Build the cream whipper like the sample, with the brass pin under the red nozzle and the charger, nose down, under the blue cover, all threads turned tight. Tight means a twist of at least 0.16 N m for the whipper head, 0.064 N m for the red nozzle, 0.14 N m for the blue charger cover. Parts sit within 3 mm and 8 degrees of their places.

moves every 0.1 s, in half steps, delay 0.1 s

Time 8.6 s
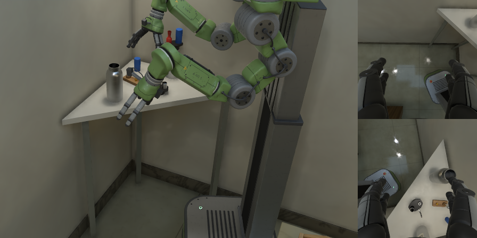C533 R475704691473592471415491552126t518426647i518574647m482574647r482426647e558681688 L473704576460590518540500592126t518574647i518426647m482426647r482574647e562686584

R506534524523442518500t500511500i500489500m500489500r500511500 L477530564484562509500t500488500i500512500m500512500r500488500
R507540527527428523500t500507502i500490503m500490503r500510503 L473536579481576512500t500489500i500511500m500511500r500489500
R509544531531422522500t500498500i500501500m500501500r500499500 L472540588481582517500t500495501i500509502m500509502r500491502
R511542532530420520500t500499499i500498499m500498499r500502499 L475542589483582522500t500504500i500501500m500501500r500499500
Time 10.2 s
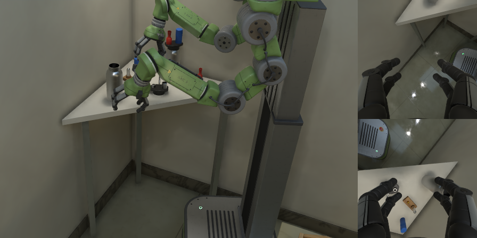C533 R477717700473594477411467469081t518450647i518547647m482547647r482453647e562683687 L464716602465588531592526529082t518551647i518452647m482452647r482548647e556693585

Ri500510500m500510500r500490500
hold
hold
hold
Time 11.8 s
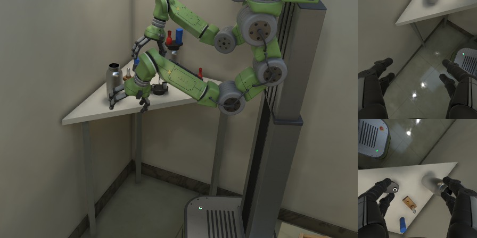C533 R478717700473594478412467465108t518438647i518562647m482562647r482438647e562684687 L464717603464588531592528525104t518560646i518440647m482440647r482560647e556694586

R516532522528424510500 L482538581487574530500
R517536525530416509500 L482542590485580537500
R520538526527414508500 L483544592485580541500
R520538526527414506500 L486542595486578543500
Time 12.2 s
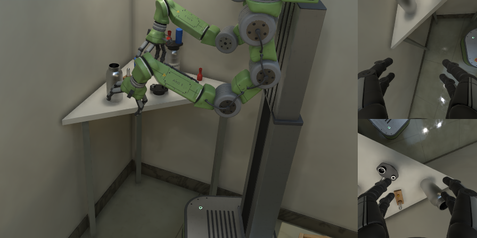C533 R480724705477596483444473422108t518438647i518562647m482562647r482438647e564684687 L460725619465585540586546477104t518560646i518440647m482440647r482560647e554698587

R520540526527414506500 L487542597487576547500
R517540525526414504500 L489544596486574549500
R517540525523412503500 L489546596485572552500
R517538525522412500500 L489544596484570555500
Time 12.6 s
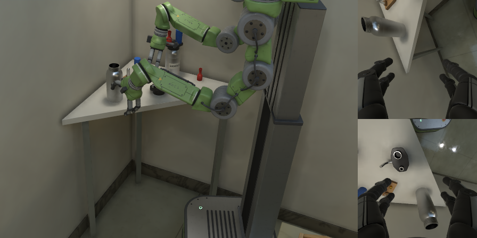C533 R484732710483598488502488401108t518438647i518562647m482562647r482438647e565683687 L457734639464578551543562434104t518560646i518440647m482440647r482560647e552701590

R517536525522412500500 L488544594484568559500
R516532523519412498500 L490544593484566564500
R518530521518410497500 L493542592482564566500
R516522517516410496500 L496540588480560571500
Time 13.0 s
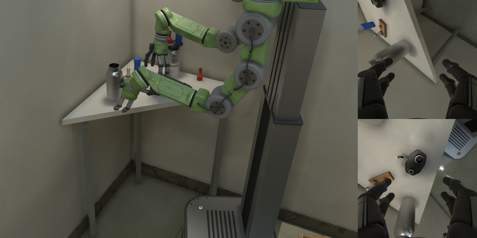C533 R488740716489599493560501420108t518438647i518562647m482562647r482438647e564683687 L454743659462570560480558421104t518560646i518440647m482440647r482560647e550703593

R516518513512410493500 L496538587478558577500
R514516512511410491500 L495538585476552577500
R510518509509416492500 L491534580476542571500
R507526506507442495500 L485524563485526547500
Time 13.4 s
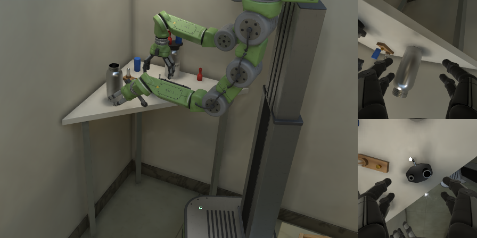C533 R491745719497600498596502473108t518438647i518562647m482562647r482438647e562681688 L452751678455558568428521434104t518560646i518440647m482440647r482560647e547704598

R505530502503474497500 L482512545494512522500
R504520498 L488504523
R503506497500500500500
hold
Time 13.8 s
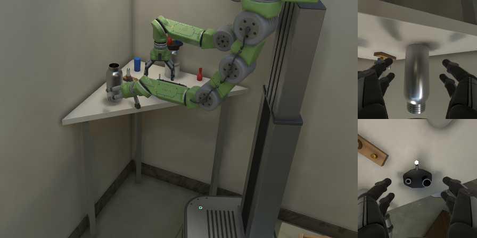C533 R491750721501600500600499499108t518438647i518562647m482562647r482438647e561682688 L449754689451553570418500443104t518560646i518440647m482440647r482560647e542702603

hold
R502498499
hold
hold
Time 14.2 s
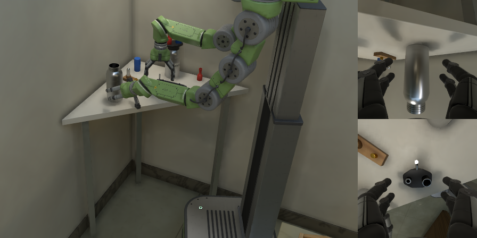C533 R491750720500600500600500499108t518438647i518562647m482562647r482438647e561682688 L449754688451553570418500443104t518560646i518440647m482440647r482560647e542702603

L503498497
hold
hold
hold
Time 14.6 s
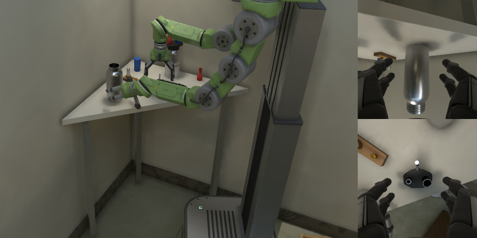C533 R491750721500600500600500499108t518438647i518562647m482562647r482438647e561682688 L449754688451553570418500443104t518560646i518440647m482440647r482560647e542702603

hold
R501510497 L495500509
R501522497 L490502517
R502534499 L483504527
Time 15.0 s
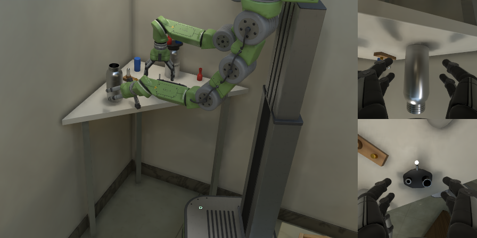C533 R491751720500600500600500499108t518438647i518562647m482562647r482438647e561682688 L449754689451553570418500443104t518560646i518440647m482440647r482560647e542702604

R502540499501500502500 L479506533
R504546498 L476506536
R503544497 L477506534
R503538497 L481504528
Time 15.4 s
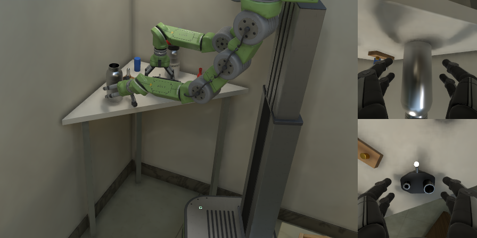C533 R491759720500600500600500499108t518438647i518562647m482562647r482438647e561686688 L444756695451553570418500443104t518560646i518440647m482440647r482560647e535698610

R503528497 L487502521
R502514499 L496502510
L499498503
hold
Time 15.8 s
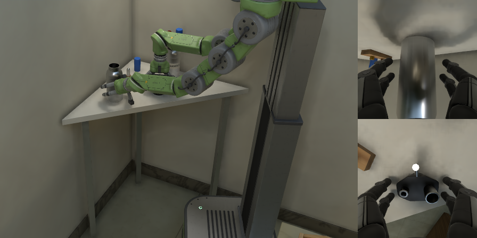C533 R491766720500600500600500499108t518438647i518562647m482562647r482438647e560688689 L441757700451553570418500443104t518560646i518440647m482440647r482560647e529693615

R503498497
hold
hold
hold
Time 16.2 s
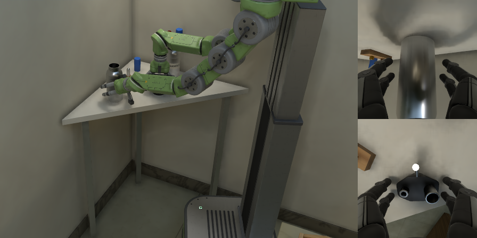C533 R491766720500600500600500499108t518438647i518562647m482562647r482438647e561688688 L441757700451553570418500443104t518560646i518440647m482440647r482560647e529693615

R503496497
hold
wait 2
R502500499500498500500t500507500i500495500m500495500r500505500 L503498497t500492500i500505500m500505500r500495500
Rt500512500i500490500m500490500r500510500 L505498496t500487500i500510500m500510500r500490500
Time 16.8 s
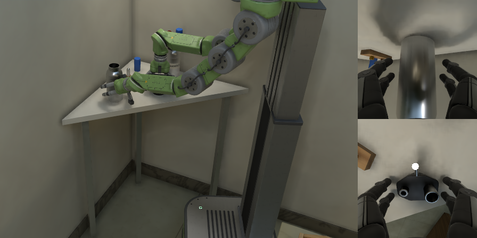C533 R492765720500600500600500499108t518438647i518562647m482562647r482438647e561688688 L441757700451553570418500443104t518560646i518440647m482440647r482560647e529693615

R504500498t500512500i500489500m500489500r500511500 Lt500488500i500511500m500511500r500489500
Rt500508500i500489500m500489500r500511500 Lt500493500i500511500m500511500r500489500
Ri500489500m500489500r500511500 Lt500497500i500511500m500511500r500489500
Rt500494500i500498500m500498500r500502500 L502496499t500497500i500511500m500511500r500489500
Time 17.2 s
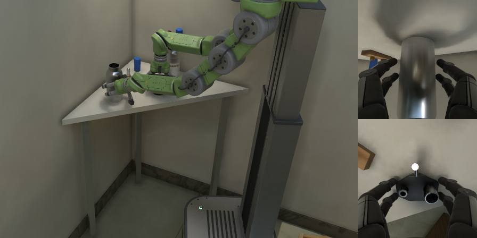C533 R492766720500600500600500500085t518450647i518551647m482551647r482449647e561688688 L441757700451553570418500443080t518547646i518451647m482451647r482549647e529694614

Rt500502501i500488500m500488500r500512500 Lt500495500i500505500m500505500r500495500
Rt500512501i500475498m500475498r500525498 Lt500493500i500499500m500499500r500501500
Rt500519500i500469496m500469496r500532496 Lt500501500i500506499m500506499r500494499
Rt500517499r500533496 Lt500493499i500520497m500520497r500481497
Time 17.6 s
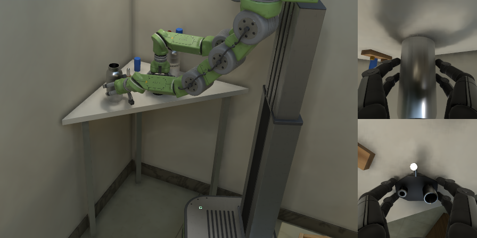C533 R492766720500600500600500500081t519449648i518547647m482546647r482451647e561688688 L441757700451553570418500443071t518543647i518457647m482457647r482544647e529694614

Lt500485498i500532493m500532493r500469494
Rm500473496 Lt500481498i500532493m500532493r500466493
hold
Lm500530493
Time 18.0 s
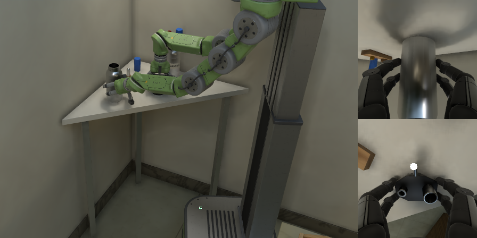C533 R492766720500600500600500500080t519450647i518546647m482545647r482451647e561688688 L441757700451553570418500443067t518543646i518460646m482460646r482544646e529694614

L503496497
L505496496
hold
L503496497500500500500
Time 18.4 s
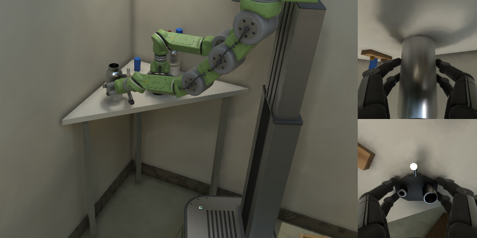C533 R492766720500600500600500500080t519450647i518546647m482545647r482451647e561688688 L441757700451553569418500443067t518543646i518460646m482460646r482543646e529694614

hold
hold
R501486497 L504496498
R498470496 L506496498
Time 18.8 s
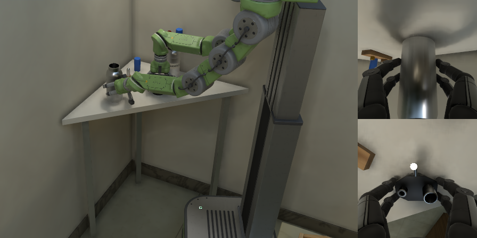C533 R492766720500600500600500500080t519450647i518546647m482545647r482451647e561688688 L441757700452553569418500443067t519543646i518460646m482460646r482543646e530694614

R485442485499496503500 L508496494
R470420469498492505500 L510496493
R456406458497490508500e486470502 L510496493
R451404451495488509500e479466502 L509496496e507506497
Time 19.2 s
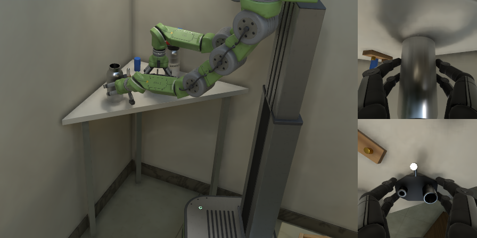C533 R488756717498600499600502502080t519450647i518546647m482545647r482451647e561685688 L442757699452553569418500443067t519543646i518460646m482460646r482543646e531695613

R446400449495486509500e473476503 L509496496e508508494
R445402447495486509500e468486503 L509496496
R441402449496486510500e458488505 L508496494
R439408448495484509500e450486504 L508496494
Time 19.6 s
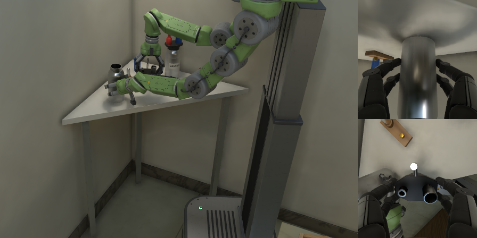C533 R476733706491600496599509512080t519450647i518546647m482545647r482451647e554679688 L444757699452553569418500443067t519543647i518460646m482460646r482543646e533696612

R430416447498482505500e434478504 L510496493
R419430448501480502500e416464501 L510496493e503500497
R408454448507474491500 L508498494e507508495
R411476449512472482500e380438488 L507498495
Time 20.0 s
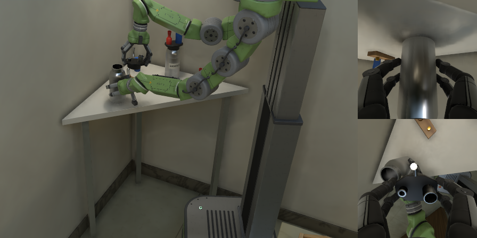C533 R462719697489599494596512523080t519450647i518546647m482545647r482451647e543675689 L445757698452553569418500443067t519543647i518460646m482460646r482543646e534697611

R440498462511480485500e414454487 L507498497e507506497
R474512480508490492500 L507496497
R501518493
R506502498 L509496496
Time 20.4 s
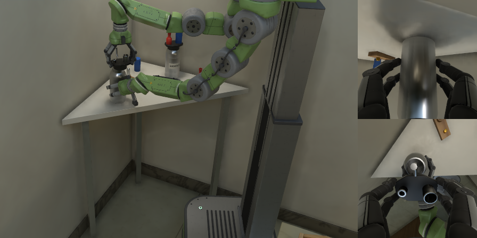C533 R449719690501600500593499538080t519450647i518546647m482545647r482451647e526667686 L446757698452553569418500443067t519543647i518460646m482460646r482543646e535698611

hold
hold
Rt499516499i501471495m501472495r501532495
Ri501471495m501472495r501532495
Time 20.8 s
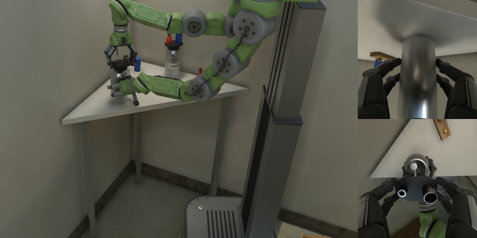C533 R449719690500600500593500538080t519450647i518546647m482545647r482451647e526667686 L447757698452553569418500443067t519543647i518460646m482460646r482543646e536698610

Ri501471496m501472496r501532496 L499496498
R503498497i501472496m501473496r501532496
Ri501472496m501473496r501532496
Ri501472496m501473496r501532496
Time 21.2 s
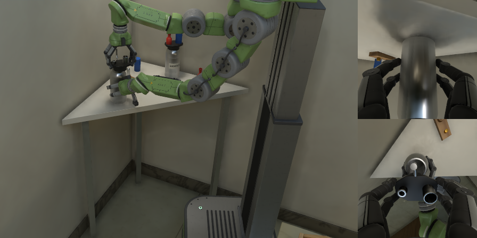C533 R449719690500600500593500538080t519450647i518546647m482545647r482451647e526667686 L446757698452553569418500443067t519543647i518460646m482460646r482543646e535698611

Ri501472496m501473496r501532496
Ri501472496m501473496r501532496
R500498504i501472496m501473496r501532496
R497500512i501472496m501473496r501532496
R495500524i502472496m502473496r502532496
